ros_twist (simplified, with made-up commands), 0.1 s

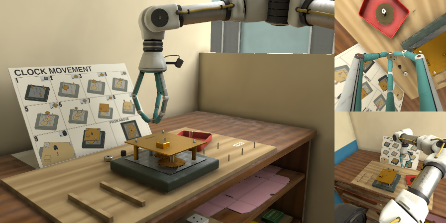R 694 -103 108, 0 0 -100, -40 91 0, 19, tips 0 -15 199, 15 9 199, -14 8 199. Base. Camera 31 577 320, 65 -73 -20, -75 -67 0

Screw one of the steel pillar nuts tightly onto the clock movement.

twist: {linear: {x: -0.105, y: 0.037, z: 0.045}, angular: {x: 0.04, y: -0.02, z: 1.10}}
gripper: {position: 0.004}
thumb: {thumb_x: 0.000, thumb_y: 0.000, thumb_z: 0.000}
index: {index_x: 0.000, index_y: 0.000, index_z: 0.000}
middle: {middle_x: 0.000, middle_y: 0.000, middle_z: 0.000}
cmd_vel: {linear: {x: 0.000, y: 0.000}, angular: {z: 0.00}}
